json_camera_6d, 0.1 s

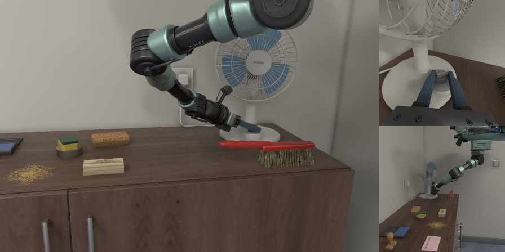R 211 6 1153, 80 28 54, 48 25 -84, 31. Camera 361, 3 -96 -27
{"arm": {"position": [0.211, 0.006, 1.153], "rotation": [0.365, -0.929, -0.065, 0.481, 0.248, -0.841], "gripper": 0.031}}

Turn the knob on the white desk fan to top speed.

{"arm": {"position": [0.208, 0.005, 1.155], "rotation": [0.363, -0.930, -0.062, 0.489, 0.247, -0.837], "gripper": 0.046}}
